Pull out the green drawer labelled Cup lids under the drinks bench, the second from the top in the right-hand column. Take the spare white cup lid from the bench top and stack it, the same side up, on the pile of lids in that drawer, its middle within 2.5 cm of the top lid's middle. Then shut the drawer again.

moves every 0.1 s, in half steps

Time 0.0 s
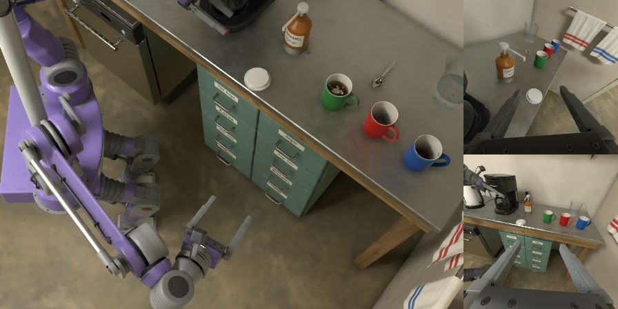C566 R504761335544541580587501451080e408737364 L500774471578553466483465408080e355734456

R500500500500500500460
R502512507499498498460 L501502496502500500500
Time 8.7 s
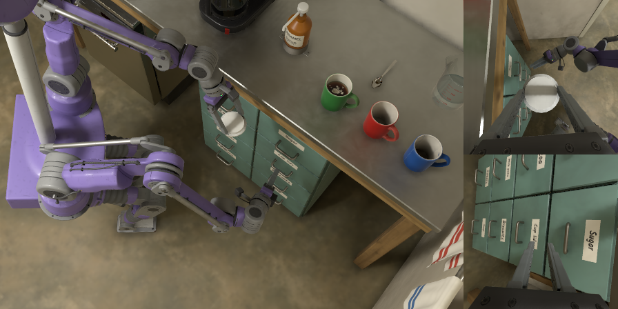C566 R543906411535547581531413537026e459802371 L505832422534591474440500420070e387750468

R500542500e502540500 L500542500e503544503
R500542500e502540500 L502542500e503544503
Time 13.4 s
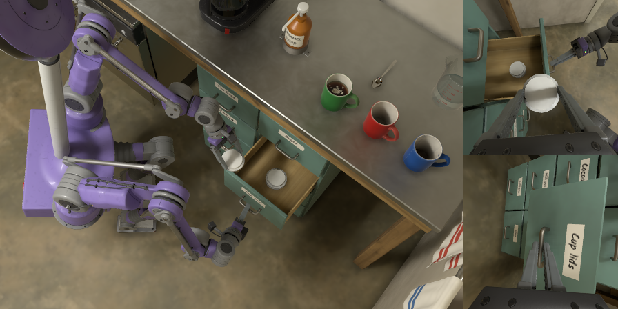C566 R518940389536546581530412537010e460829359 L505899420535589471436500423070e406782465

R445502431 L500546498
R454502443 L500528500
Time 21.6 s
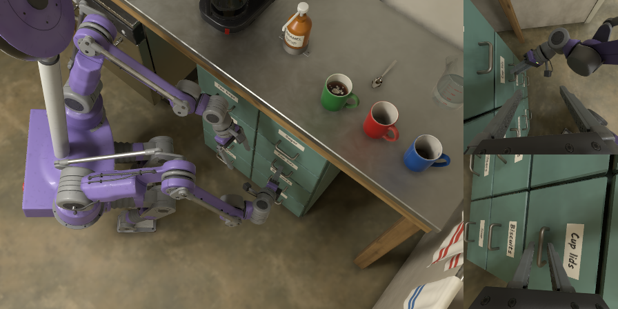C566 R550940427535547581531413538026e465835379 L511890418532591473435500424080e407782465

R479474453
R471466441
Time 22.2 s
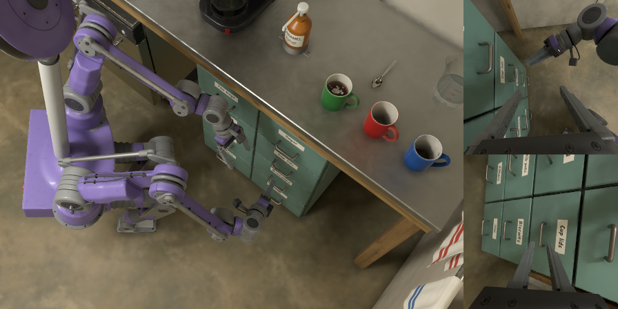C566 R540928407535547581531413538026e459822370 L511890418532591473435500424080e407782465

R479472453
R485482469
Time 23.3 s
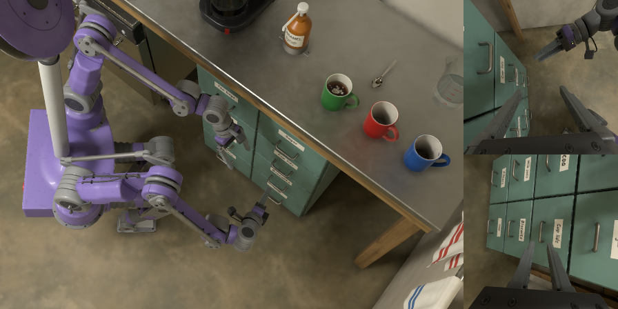C566 R537923400535547581531413538026e456818367 L511890418532591473435500424080e407782465

done
